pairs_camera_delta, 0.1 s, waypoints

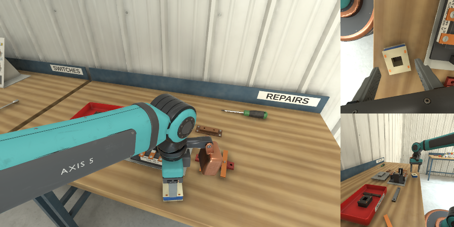R 6 189 504, 2 81 59, -3 -59 81, 65. Base. Camera 515, -2 -81 -59

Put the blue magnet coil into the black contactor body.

position x=+0 y=+28 z=+20 rotation rx=+0.2 ry=-0.4 rz=-0.2 | base forward=+0 left=-1 turn_left=+0.0
